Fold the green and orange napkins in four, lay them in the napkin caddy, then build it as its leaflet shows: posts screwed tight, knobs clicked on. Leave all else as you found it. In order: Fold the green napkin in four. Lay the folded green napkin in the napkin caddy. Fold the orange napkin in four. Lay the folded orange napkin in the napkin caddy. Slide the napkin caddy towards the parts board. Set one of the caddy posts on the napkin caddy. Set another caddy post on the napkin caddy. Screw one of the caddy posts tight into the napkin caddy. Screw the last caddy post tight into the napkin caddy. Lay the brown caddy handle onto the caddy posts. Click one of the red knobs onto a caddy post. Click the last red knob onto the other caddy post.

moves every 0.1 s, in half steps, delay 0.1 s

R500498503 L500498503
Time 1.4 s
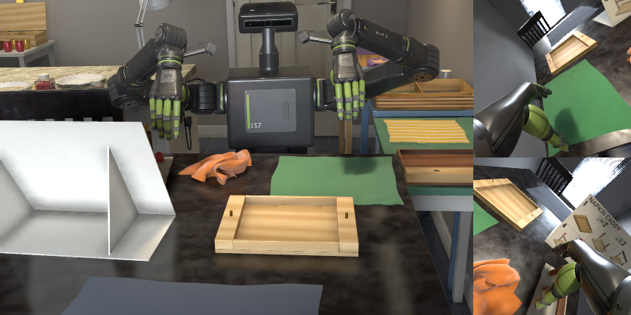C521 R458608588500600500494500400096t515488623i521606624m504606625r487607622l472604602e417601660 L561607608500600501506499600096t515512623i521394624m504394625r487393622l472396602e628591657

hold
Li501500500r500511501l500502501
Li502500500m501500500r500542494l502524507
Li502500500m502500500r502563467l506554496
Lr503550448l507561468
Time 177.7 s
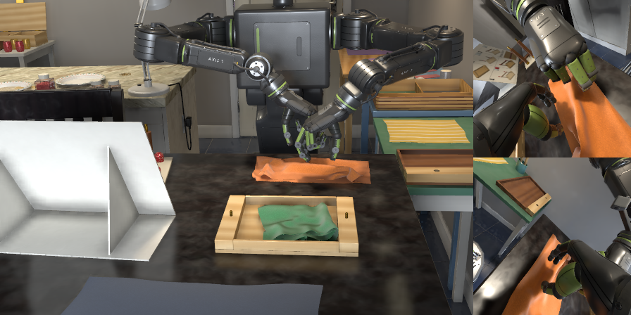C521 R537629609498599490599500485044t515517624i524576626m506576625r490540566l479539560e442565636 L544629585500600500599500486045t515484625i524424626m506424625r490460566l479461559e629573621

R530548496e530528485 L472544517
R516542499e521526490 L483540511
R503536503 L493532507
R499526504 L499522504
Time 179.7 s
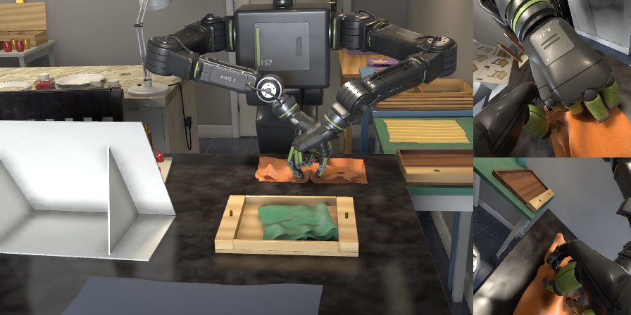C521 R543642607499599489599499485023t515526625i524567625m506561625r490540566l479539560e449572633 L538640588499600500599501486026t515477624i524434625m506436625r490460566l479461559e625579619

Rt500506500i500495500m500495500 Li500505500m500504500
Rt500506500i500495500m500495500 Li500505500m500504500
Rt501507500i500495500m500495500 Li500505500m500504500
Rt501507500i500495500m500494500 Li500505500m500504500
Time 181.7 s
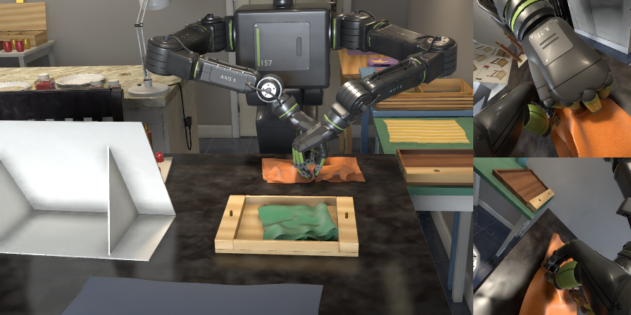C521 R542642607499599489599499485000t515536625i526551625m507550626r490540559l479540553e449572633 L538641588500600500599500486000t516467623i517452623m506455623r490460561l479461555e625579619

R496506504 L503506503l500499498
R496488504r499501499l500501499 L503488503t502468486i499515493r500499498l500499498
R496466504 L503466503t502468486
R499446504r500502499 L501446501l500499499e507470501
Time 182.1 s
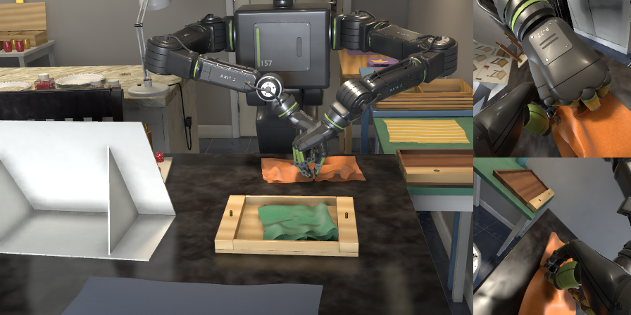C521 R542639607498599489599500485000t515536625i526551625m507550627r490541557l478542551e449571633 L539638588500600500599500486000t518468624i523452624m506455624r491459557l479459552e625577619

R497442506 L500440503t502467485i496515493r499499499l500499499
R497444506e493466504 L500442506
R497446503 L499446504r499499499
R499466501 L499466501t502466485r500498499
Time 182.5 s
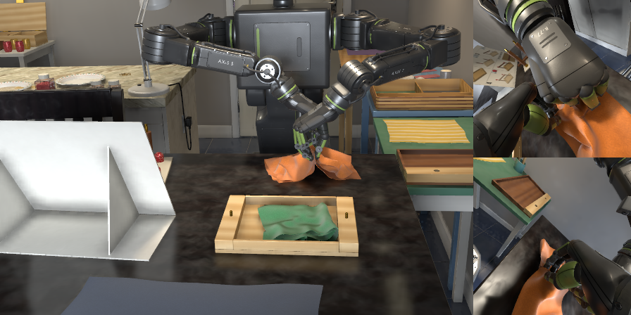C521 R542627607499599489599500485000t515536625i526551625m507551627r490543556l478542551e447563634 L539626588500600500599500486000t517468624i522453625m506456624r490459556l478458551e627571620

Li497516492
hold
L499498501
R499494504 L499494501
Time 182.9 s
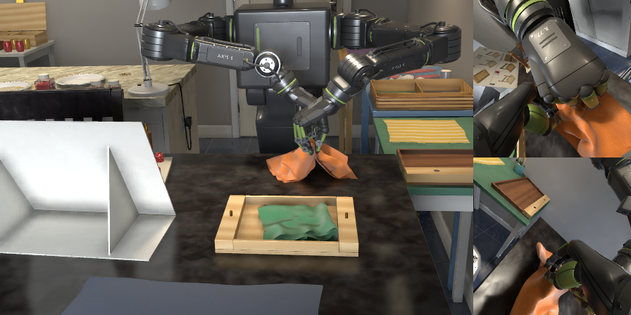C521 R542626607498599489599500485000t515536625i526551625m507551627r490543556l478542551e447563634 L539625588500600500599500486000t517468624i522453625m506456624r490457556l478458551e627570620

R497478503 L497476500497500500500
R496456499497500500500 L494456497
R493436496496500501500 L493434496496500501500
R492422494496500501500 L492422494496500501500
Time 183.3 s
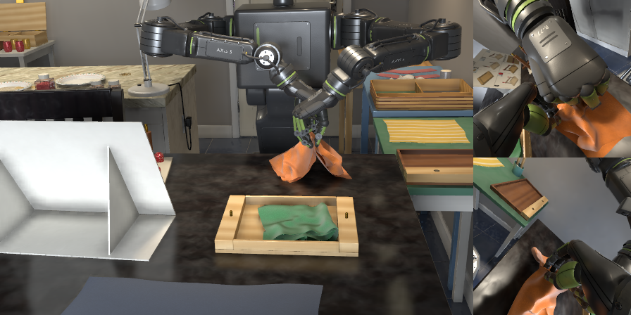C521 R542620607498599488599500485000t515536625i526551625m507551627r490543556l478542551e447561634 L539619587500600499599500486000t517468624i522453625m506456624r490457556l478458551e626568619

R490422490494500500500e494462511 L492420489494500500500
R486430483494498500500e494466511 L487428482494498500500e479466493
R479444470493498501500 L480442469493498499500e469470489
R473456456493496501500 L475456455492496500500e463478486
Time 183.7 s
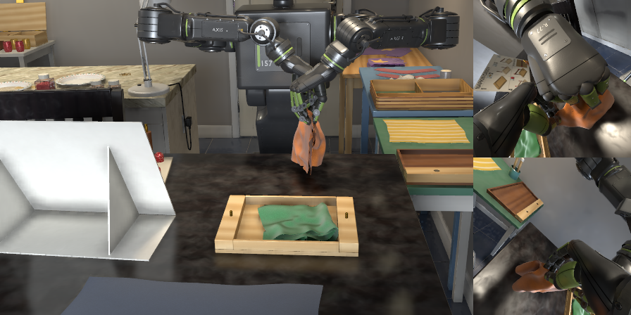C521 R539604603498599484599500486000t515536625i526551625m507551627r490543556l478542551e445553637 L537603583499600494599500487000t517468624i522453625m506456624r490457556l478458551e624562619

R468472442492496500500 L470474442490496501500e452488480
R463482432490494501500 L468482433489494500500
R461488432490494501500 L468486431489494500500
R462486431489494500500i494487494 L466486429487494501500
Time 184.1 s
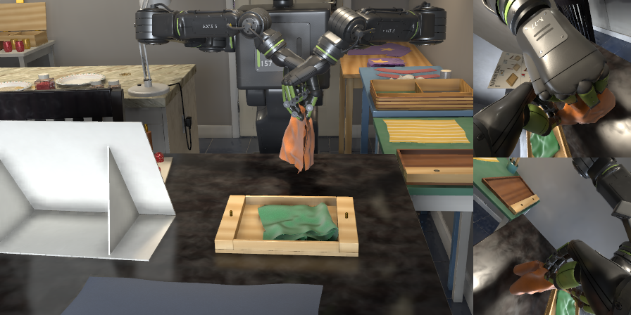C521 R532598589498597478600500490000t515536625i526551625m507551627r490543556l478542551e444554637 L530597570499599488599499490000t517468624i522453625m506456624r490457556l478458551e615558615

R462486431489494500500 L465488431489494500500
R463486432487494501500 L465486431489494500500
R461488432489494503500i496485493m497481488e514508492 L466486432487494501500e424494488
R462488433490494501500e518506490 L469486432487494501500
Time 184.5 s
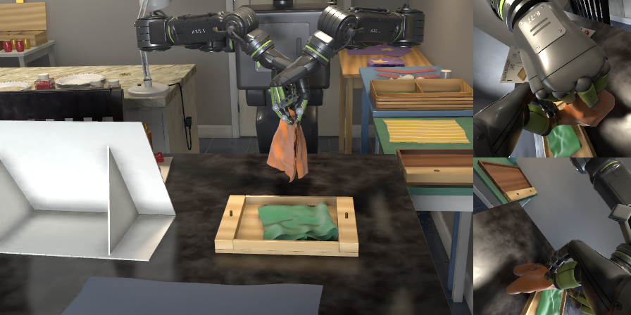C521 R523596572499595469600500495000t515537625i524551625m507551627r490543556l478542551e445558636 L522595551499598480600500495000t517468624i522453625m506456624r490457556l478458551e597558611

R468488442490496501500 L473486442489494500500
R477490458492498500500i494487494 L480490458492496500500
R487494479494498500500 L490494479
R497496497i493489494 L497496497497498500500
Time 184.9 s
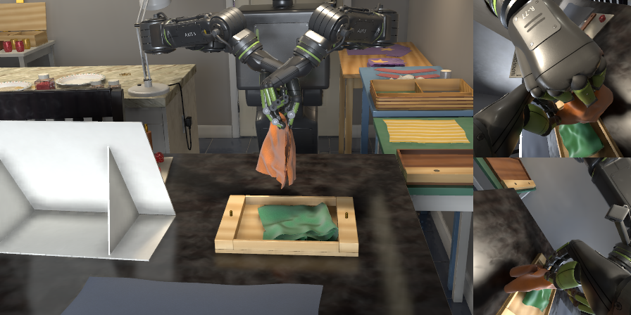C521 R517594561500593464600499498000t516536625i527549624m507551627r490543556l478542551e448559634 L517593541499597475600500498000t517468624i522453625m506455624r490457556l478458551e584557611

Rt504537482
Ri495487493
Ri498485493
hold
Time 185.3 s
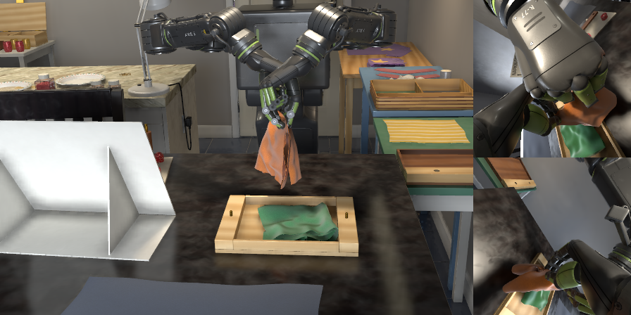C521 R517594561500593464600500498000t515538625i524550624m507551627r490543556l478542551e448559634 L517593541500597474600500498000t517468624i522453625m506455624r490457556l478458551e583557611

Ri494487494 L501500504
R500498503i494488494
hold
Ri497485493
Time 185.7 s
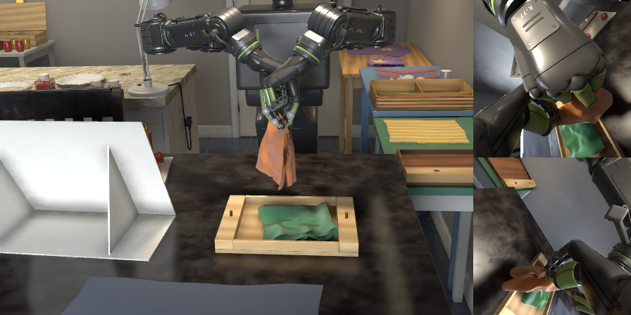C521 R517594561499593464600500498000t514539624i525550625m507551627r490543556l478542551e448559634 L517593541500597474600500498000t517468624i522453625m506455624r490457556l478458551e583557611

Rt505534483i493488494
hold
hold
Ri498485493 B505501496
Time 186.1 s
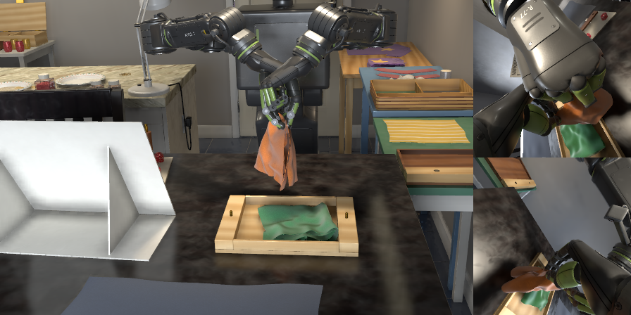C521 R517594561499593464600500498000t513539624i521551625m507551627r490543556l478542551e448559634 L517593541500597474600500498000t517468624i522453625m506455624r490457556l478458551e583557611

B515502490
B527504482
Ri495487494m497480488 B536505477
Ri494488494 B540505474
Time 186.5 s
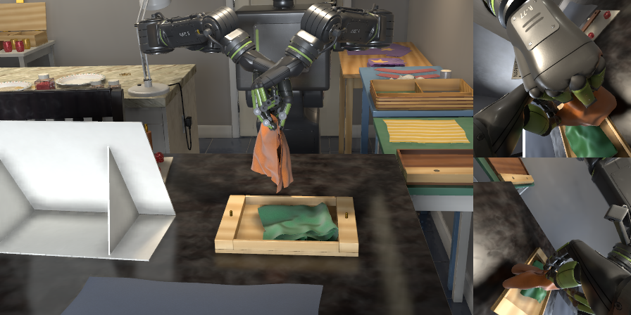C521 R512593555498593463600500494000t514539624i526549624m507551627r490543556l478542551e446560630 L511592535499596474600500495000t517468624i522453625m506456624r490457556l478458551e580558603

B541505473
L501496507 B537505475
Ri495487493 B529504481
B519502488
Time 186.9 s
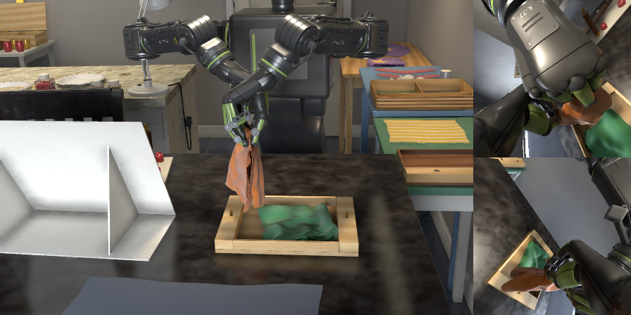C521 R499595538495593465599500487000t513540624i524550625m507551627r490543556l478542551e439559621 L497594518497597475599500487000t517468624i522453625m506456624r490457556l478458551e572557583

Ri497486493
hold
hold
Ri500484493
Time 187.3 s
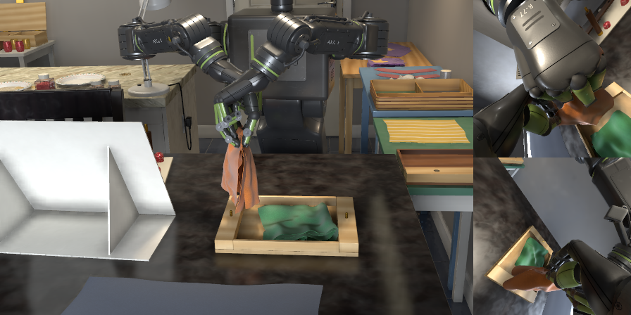C521 R497594537495593464599500486000t513539624i519551625m507551627r490543556l478542551e437559618 L494593517497597474599500486000t517468624i522453625m506456624r490457556l478458551e570557577

hold
hold
Ri496486493
hold
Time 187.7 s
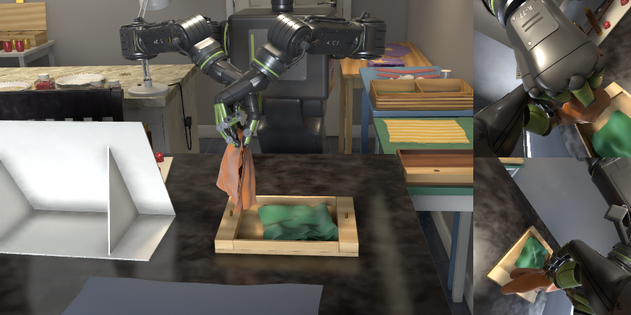C521 R497594536495593464599500485000t514539624i523550625m507551627r490543556l478542551e437559618 L494593516496597475599500486000t517468624i522453625m506456624r490457556l478458551e569558577

hold
hold
hold
hold
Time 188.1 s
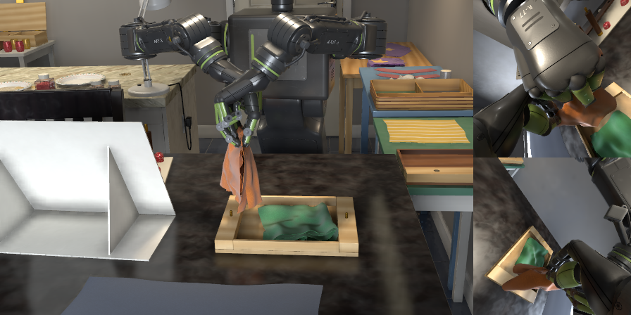C521 R497594537495593464599500485000t513539624i519551625m506550627r490543556l478542551e437559618 L494593517496597474599500486000t517468624i522453625m506456624r490457556l478458551e569557577

hold
hold
hold
hold
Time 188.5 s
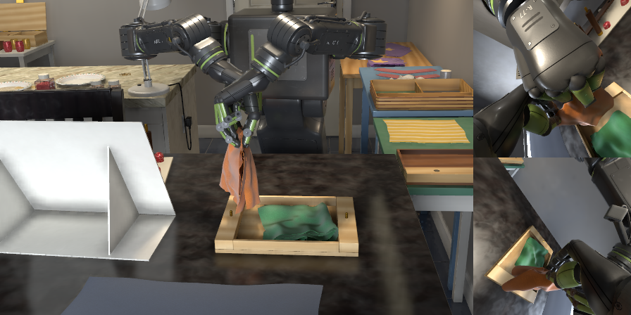C521 R497594537495593464599500485000t513539624i519551625m506550627r490543556l478542551e437559618 L494593517496597474599500486000t517468624i522453625m506456624r490457556l478458551e569557577

hold
hold
hold
hold
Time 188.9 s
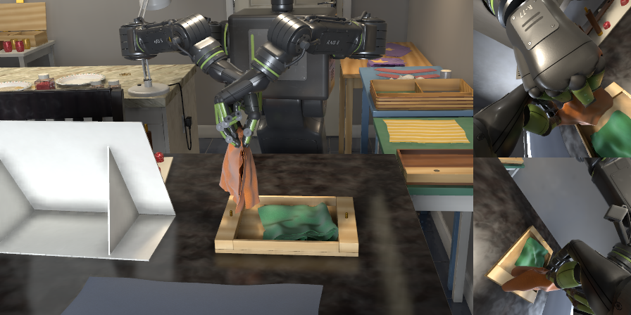C521 R497594537495593464599500485000t513539624i519551625m506550627r490543556l478542551e437559618 L494593517496597474599500486000t517468624i522453625m506456624r490457556l478458551e569557577

hold
hold
R513508499 L513508499
R527522496503500500500 L525522494503500500500
R540534492504500501500 L540534492504500501500
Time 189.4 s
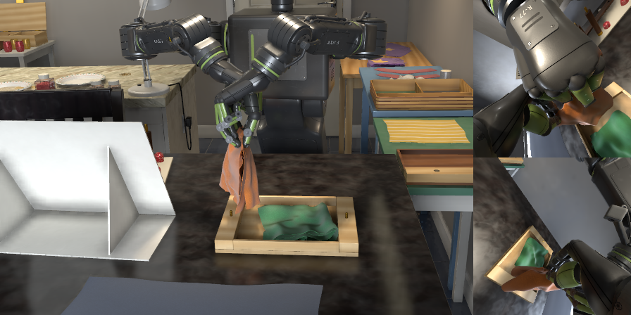C521 R498596536495593464599500486000t513539624i519551625m506550627r490543556l478542551e439561616 L495594516497597474599500486000t517468624i522453625m506456624r490457556l478458551e570559577

R547540490504500501500 L547542490503500503500
R550544493504500504500 L550544493504500504500
R548544497504500504500 L548546497504500504500
R547546499503500506500 L548546497504500504500
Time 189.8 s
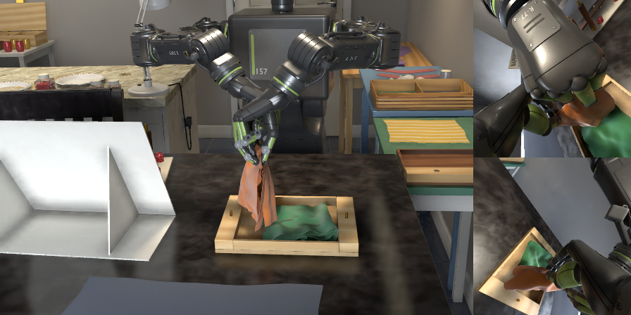C521 R507604534494594468599502486000t513539624i519551625m506550627r490543556l478542551e446563613 L504603514495597477599502486000t517468624i522453625m506456624r490457556l478458551e577564575

R545546497503500506500 L547546496504502504500
R547544496503502506500e552512482 L547546496503502506500
R547544496503502506500 L545546497503500506500
R545542497503500506500 L545544497503500506500
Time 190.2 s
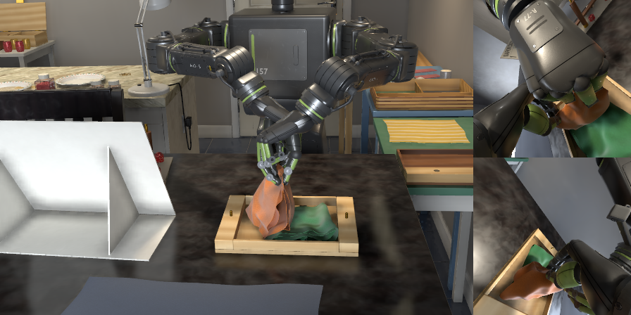C521 R518615533489595471599507485000t513539624i519551625m506550627r490543556l478542551e458567608 L515614512490598480599507485000t517468624i522453625m506456624r490457556l478458551e589573575

R542544497503500506500 L542542497503500506500e520528503
R540540497501500504500 L540542497503500506500e517522503
R534536497500500506500 L535538499503500506500
R530538501501500507500 L531538500503500506500
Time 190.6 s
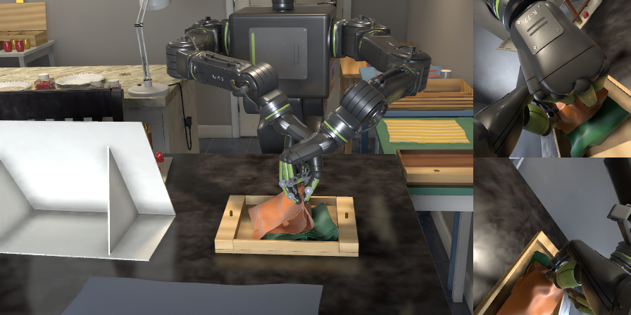C521 R527625531485595473598511486000t513539624i519551625m506550627r490543556l478542551e469572606 L524624511486597483598512486000t517468624i522453625m506456624r490457556l478458551e594578576

R528530500503500506500 L530530499504500507500
R523526500503502506500 L524526501503500506500
R517520500501502504500 L516518501501500504500
R508510503500500503500 L508510503
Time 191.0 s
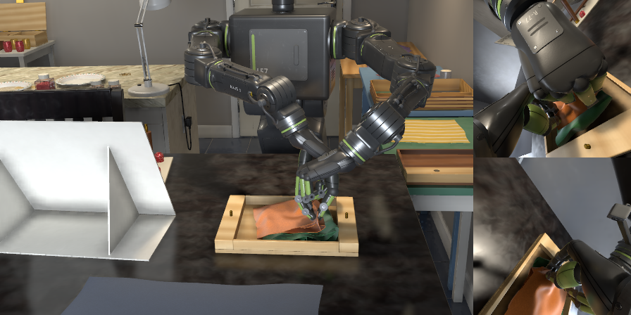C521 R533632530480595475598516485000t513539624i519551625m506550627r490543556l478542551e479575606 L530631510481597485598517486000t517468624i522453625m506456624r490457556l478458551e597583577

Li496516492
hold
hold
hold
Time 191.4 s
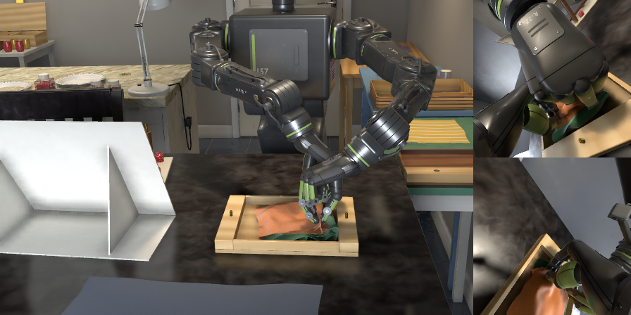C521 R534633530480595475597517486000t513539624i519551625m506550627r490543556l478542551e480575606 L531632510481597485598517486000t518468624i523453625m506455624r490457556l478458551e597583577

R499496504
L497496503t502465485i495515493
R497494506
hold
Li495515492
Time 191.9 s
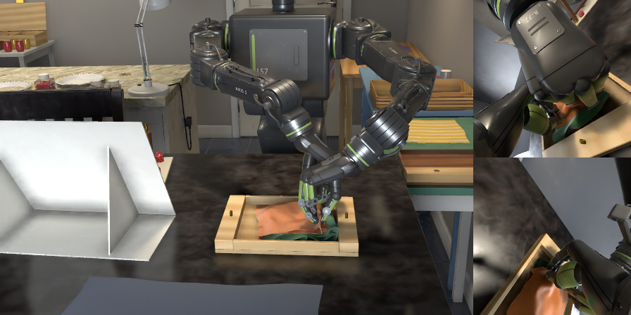C521 R534633530480595475597517486000t513539624i519551625m506550627r490543556l478542551e480575606 L530632510481597485598517486000t517468624i522453624m506455624r490457556l478458551e596583577

hold
hold
Lt502464484
hold
hold
L499496504
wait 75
R508500503r499501500 L508500503t501465484
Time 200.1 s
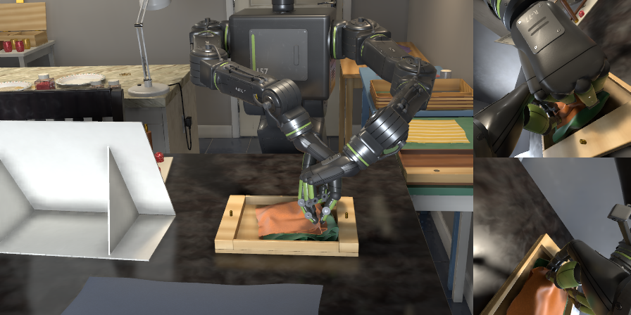C521 R534633530480595475597517486000t513539624i519551625m506550627r490543556l478542551e479575606 L530632510481597485598517486000t518468625i524453625m506455624r490457556l478458551e596583577

R517502503t505525488i502490495m499488492r499500501l500499501 L517502503t500472489i496509496m499507494r500501502l500501501
Rt503505497i503502499m500503497r500497503l501498503 L516502501t498490497i500493501m500491499r500503504l501501503
Rt502490500i504512500m502516500r500498505l501498507 Lt497504499i500484501m501482501r500502508l501502507
R499498504t501485501i502515500m503517500r500499505l500499504 Lt497508500i501482500m501483501r500501505l500501505
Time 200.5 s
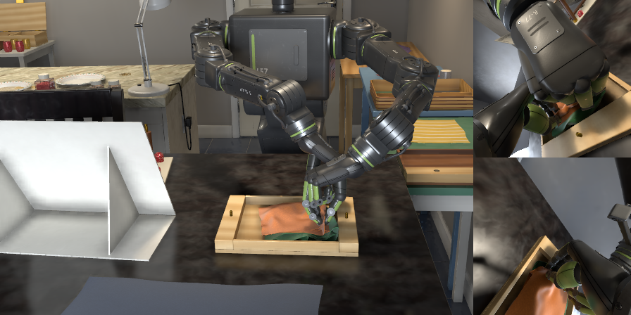C521 R536633530480595475597517486000t514541623i522554625m504552625r490541558l479540553e483576606 L533632510481597485598517486001t517465624i524449625m505449624r490459559l479459553e598583577

Rt500484502i502514501m502514500r500500503l500500503 Lt498511501i499484499m501485501
Rt500493500i500506500m501505499r500500502l500500502 Lt499505501i499493500m500493501r500500502l500500502
Rt500498500i500501500m500501500r500500502 Lm500497500
Rt500501500r500500502l500500502 Lr500500502
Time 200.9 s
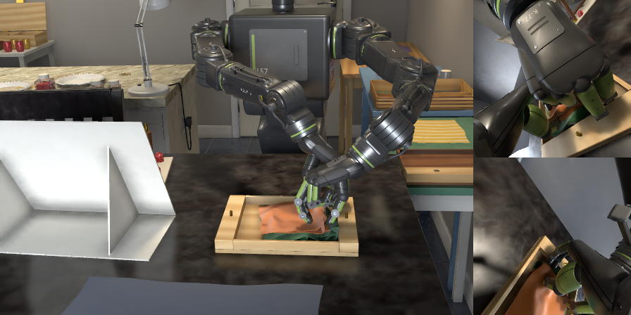C521 R536633530480595475597517486027t515526624i524568625m507568625r490541563l478539558e483576606 L533632510481597485598517486027t515474624i523432625m507432625r490460564l478460558e597583577

Rr500500502 Lr500500502l500500501
Rr500500502l501500501
hold
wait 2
R491482508500500497500t500493500i500507500m500507500 L501484504500500497500
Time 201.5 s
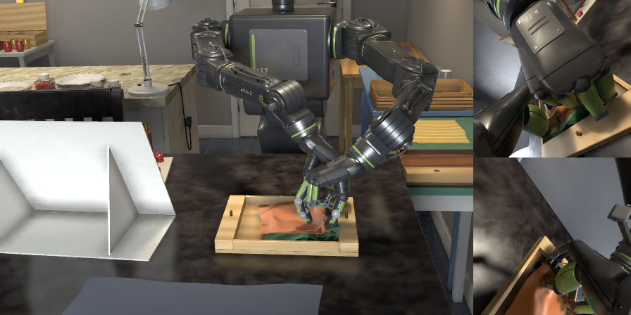C521 R536633530480595475597517486026t515526624i524567625m506568625r490540566l479539560e483576606 L533632510481597485598517486026t515474624i523432625m506432625r490460566l478460559e597583577

R486466511499500496500 L504468504499500496500
R479450513497500492500e456474498 L504452504499500493500e497490500
R474442517500500489500 L506446506499500490500e499464496
R466442525501504487500 L506452509501494493500
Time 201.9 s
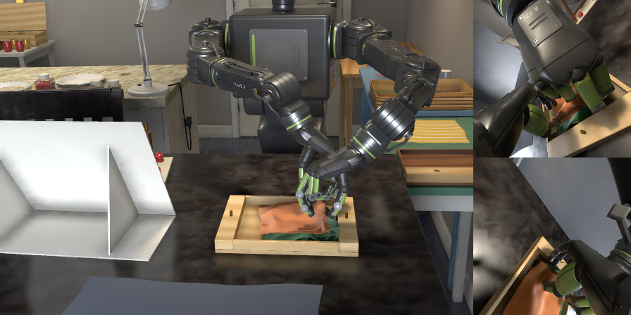C521 R534627531483595474598514486039t515520624i524574625m506574625r490540566l479539560e476572606 L534627509484597484598514486026t515474624i523432625m506432625r490460566l478460559e598581577

R457444539504508484500 L506458511503488497500
R446444556509514483500 L503472517507480501500
R438450568511516483500e394474532 L500478523508474503500
R432452571513518482500e397474541 L500484525510472507500
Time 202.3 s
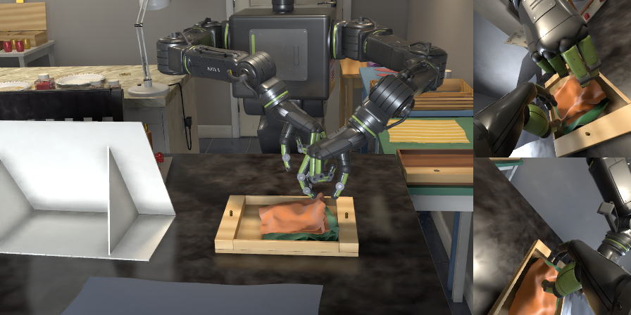C521 R524614541493597479598502478040t515520624i524574625m506575625r490540566l479539560e451565611 L535618512488598487599512497026t515474624i523432625m506432625r490460566l478460559e606574578

R429452573514520480500 L500484528510470507500
R431452575514520480500 L500484525510470507500
R431450575516518482500 L499482524508472509500
R433456572514518483500 L497488525510470507500
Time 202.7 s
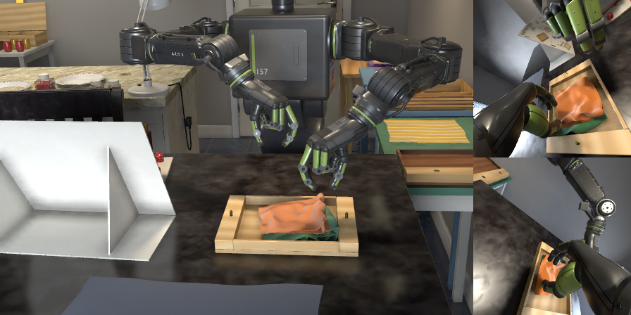C521 R512606554503599486594492466040t515520624i524574625m506575625r490540566l479539560e434562620 L535616517486599491597515518026t515474624i523432625m506432625r490460566l478460559e613573581

R439460566513520487500e433486563 L496492527507468504500
R445464561509520494500e446474562 L491500531503468503500
R449470556506518500500 L487506532500466503500e520470511
R453472555506518503500 L486510534500464503500e516470510
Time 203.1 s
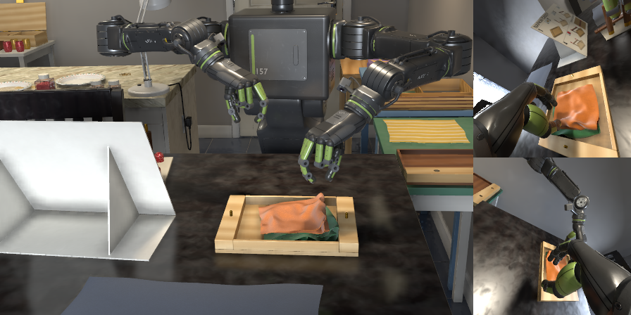C521 R499597569511599493587487452040t515520624i524574625m506575625r490540566l479539560e418558634 L534615522485599492590517540026t515474624i523432625m506432625r490460566l478460559e620570584

R453472552504518504500 L484510535500464503500e504472504
R453472552504518504500 L483514537500464503500
R453474552504518504500 L482512535499466501500
R453472552504518504500 L483510534499464501500
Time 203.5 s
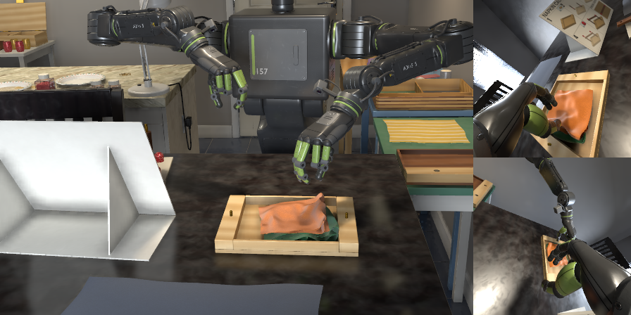C521 R489591580508600495580490440040t515520624i524574625m506575625r490540566l479539560e410554647 L531618529486598488576518563026t515474624i523432625m506432625r490460566l478460559e622564586

R456472552504518504500 L483512534499464501500
R456472552504520504500 L484512532499464501500
R456472552504520504500 L483512531499462501500
R456472552504518504500 L484514532499462501500e465508482
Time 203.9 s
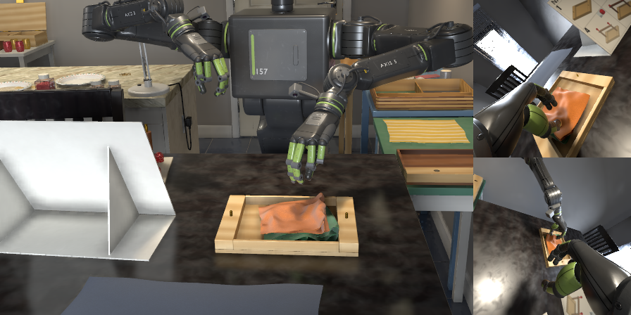C521 R477585593504600496569494428040t515520624i524574625m506575625r490540566l479539560e404552663 L528621536490598483554520582026t515474624i523432625m506432625r490460566l478460559e618567584

R456472552504518504500 L482512532499464501500
R456472552504518504500 L483512531500464500500
R457474551504518504500 L484512532500464500500
R463476542503516503500 L487510530499470501500
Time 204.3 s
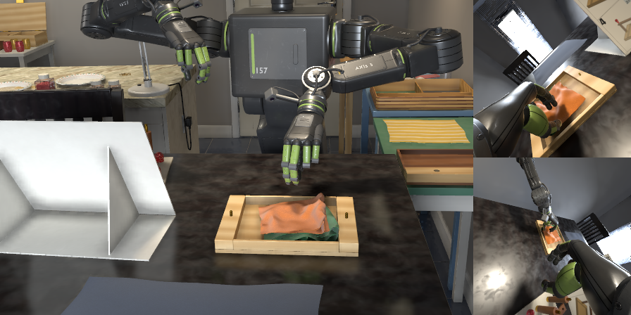C521 R469580602502600498560497420040t515520624i524574625m506575625r490540566l479539560e401553673 L525624542494598481532520592026t515474624i523432625m506432625r490460566l478460559e612568580

R472480534503512503500 L491506523499476501500
R486488520 L497504511
L500500503500496500500
hold
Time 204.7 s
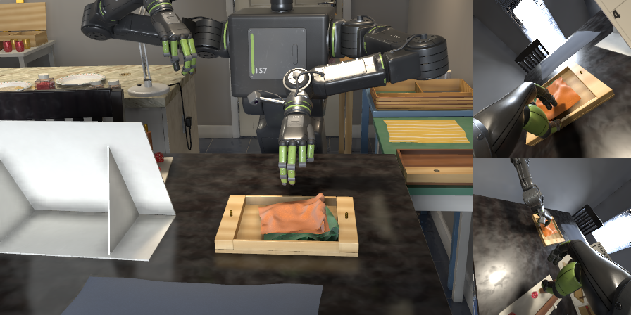C521 R462576610500600500553500415040t515520624i524574625m506575625r490540566l479539560e400554681 L522626546496598479516521596026t515474624i523432625m506432625r490460566l478460559e604570578

hold
hold
hold
R504498501 L503498503
R506500500 L504498501
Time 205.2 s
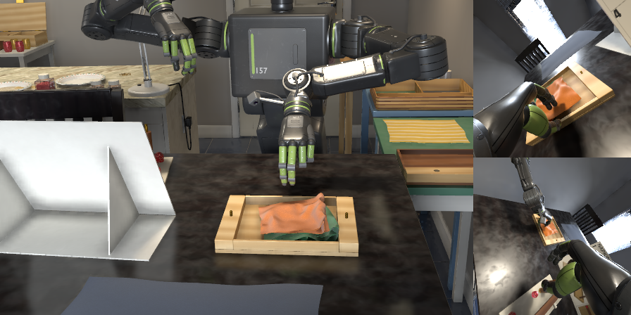C521 R462576609500600500553500415040t515520624i524574625m506575625r490540566l479539560e400554680 L522626546497598479515521597026t515474624i523432625m506432625r490460566l478460559e604570578

R506500500
hold
hold
hold
L504526501t501497500i500501500m500501500e496508499
